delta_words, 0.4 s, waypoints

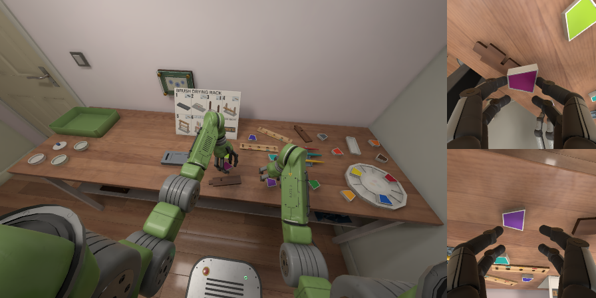R 232 642 391, -2 96 29, -100 -1 -6, 59, tips 18 -38 147, 18 38 147, -18 38 147, -18 -38 147. L 25 621 429, 26 93 -24, 69 0 73, 43, tips 18 30 147, 18 -30 147, -18 -27 146, -18 27 146. Base. Camera 711, 0 75 66, 100 0 0

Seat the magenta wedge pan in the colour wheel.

R right 22 down 13 away 6 tipaway 4 cw 6 open 1t500500500i500500500m500500500r500500500 L near 1 tipaway 0 close 16t500498499i500503499m500500500r500500500 B500500500
